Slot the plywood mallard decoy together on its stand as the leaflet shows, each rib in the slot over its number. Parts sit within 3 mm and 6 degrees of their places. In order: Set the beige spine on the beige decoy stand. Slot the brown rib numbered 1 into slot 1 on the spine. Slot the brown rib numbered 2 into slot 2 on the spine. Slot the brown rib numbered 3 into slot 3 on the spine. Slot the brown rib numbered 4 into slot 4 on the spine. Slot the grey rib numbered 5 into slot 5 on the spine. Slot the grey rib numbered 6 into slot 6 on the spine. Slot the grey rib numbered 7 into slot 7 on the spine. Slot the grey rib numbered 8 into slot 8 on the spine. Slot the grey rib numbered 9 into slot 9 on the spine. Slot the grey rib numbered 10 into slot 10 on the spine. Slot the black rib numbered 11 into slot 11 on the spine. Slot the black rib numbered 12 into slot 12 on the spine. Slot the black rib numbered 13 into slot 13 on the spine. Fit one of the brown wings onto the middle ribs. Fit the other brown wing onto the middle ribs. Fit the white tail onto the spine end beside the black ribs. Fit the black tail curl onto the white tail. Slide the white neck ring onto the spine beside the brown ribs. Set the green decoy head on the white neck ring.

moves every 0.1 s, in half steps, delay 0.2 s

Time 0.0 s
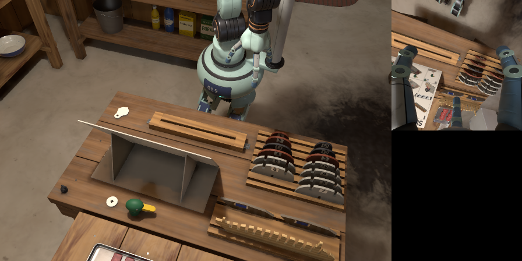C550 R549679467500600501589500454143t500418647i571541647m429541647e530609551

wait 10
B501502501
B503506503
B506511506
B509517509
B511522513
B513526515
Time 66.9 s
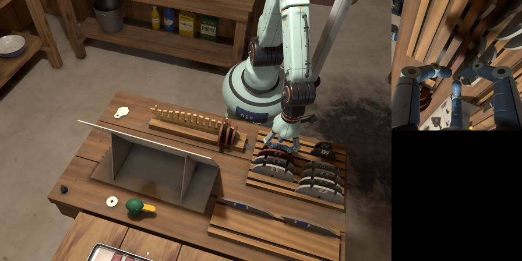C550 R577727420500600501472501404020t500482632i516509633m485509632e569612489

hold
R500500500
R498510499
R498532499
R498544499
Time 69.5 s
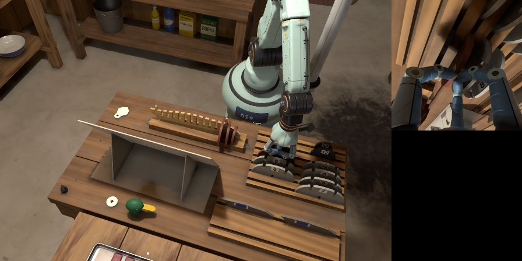C550 R578736420500600500471500404006t500487632i507506631m493507630e570615483

R466414502501472498500
R440410505501454498500
R424416508500442500500
R418426514498436499500i497492495m503492496
R419440519500434500500
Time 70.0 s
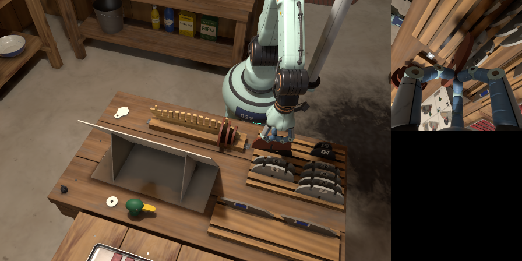C550 R568715421501600499498500400006t500487632i507506631m493506630e568611496

R417450523499432502500
R419458531499432502500
R418466540500434500500
R419480553500434500500
R420500565499434502500
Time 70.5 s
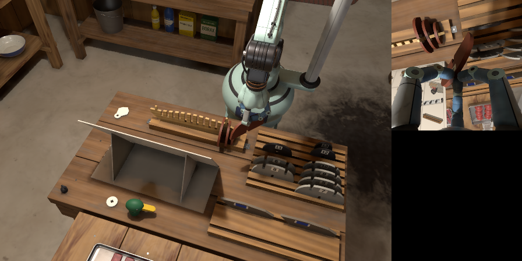C550 R546700427504600498557497418006t500487632i507506631m493506630e569609506

R429524574497438501500
R440548576499442502500
R456556562499454502500t500509493i498492496m502492496
R475552539499472502500
R490538520501486503500
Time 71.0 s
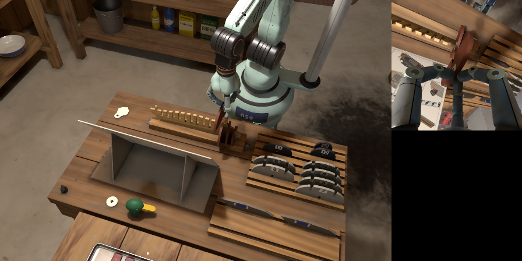C550 R527705445506600498592494462006t500487632i507506631m493506630e573608509

R497518508
R499504502
Rm501492497
hold
R500506500
R502514501
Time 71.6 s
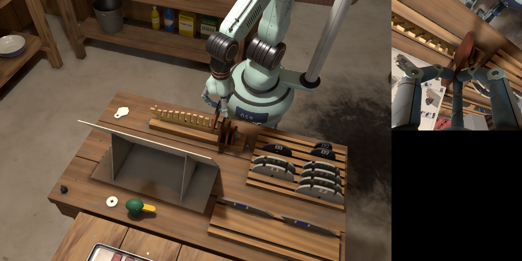C550 R525711449505600498595495471006t500486632i507506631m493506630e573608508

R502522501497500501500
R500528500
R499536502t500510493i499492497m500492497
R500542500
R500544500
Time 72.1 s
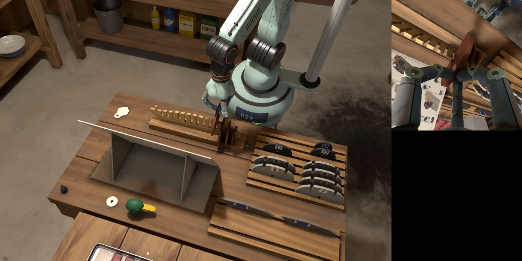C550 R525715449505600497595495471006t500486632i507506631m493506630e572609507

R502542501
R502536501
R500528500
R500516500
R500506500
